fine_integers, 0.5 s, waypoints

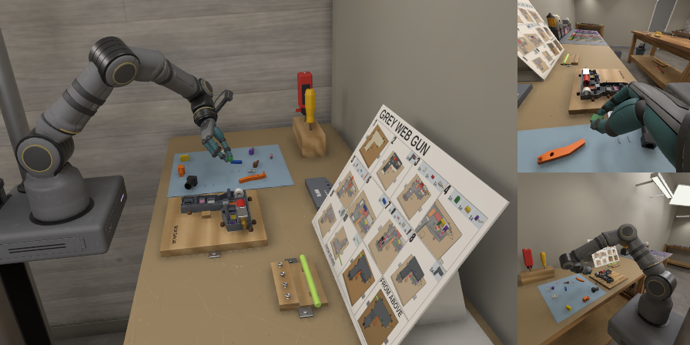R 474 91 81, 56 -31 -77, -49 -87 0, 2, tips 13 29 105, 13 52 106, 5 37 57. Base. Camera 477 -1007 535, 6 91 -42, 99 -10 -6
47414,9084,8106,27135,-7010,9794,222,1282,2946,10486,1282,5178,10585,529,3679,5685,0,0,0

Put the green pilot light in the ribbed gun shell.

47648,9134,8787,31164,-823,2701,0,1307,3614,10289,1375,4463,10392,525,3681,5711,-7,7,0
